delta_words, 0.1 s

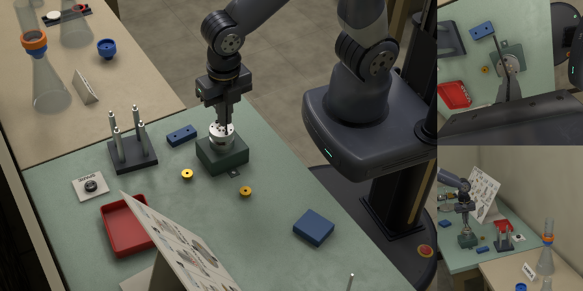R -4 865 923, 0 100 0, 87 0 49, 3. Base. Camera 1009, -1 72 70, 100 2 0

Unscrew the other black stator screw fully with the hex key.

R right 4 up 1 away 1 cw 28 close 3 B500500500
